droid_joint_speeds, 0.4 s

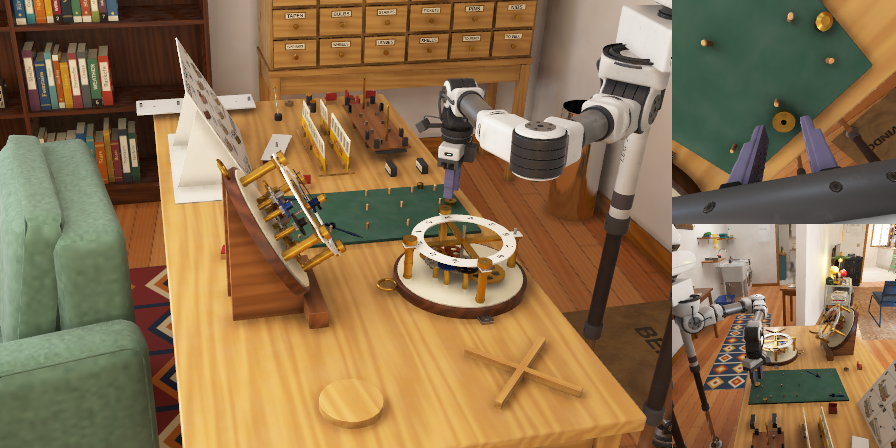R joints -45 92 93 136 91 87 -59, 552 -127 49, 0 0 -100, -51 -86 0, 36. Torso joints 606. Base. Camera 1061 1468 848, -14 -87 -48, -99 14 2

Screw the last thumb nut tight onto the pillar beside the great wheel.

[0.00, -0.04, 0.10, 0.00, 0.10, -0.04, 0.00, 0.67, 0.000, 0.000, 0.000, 0.000]
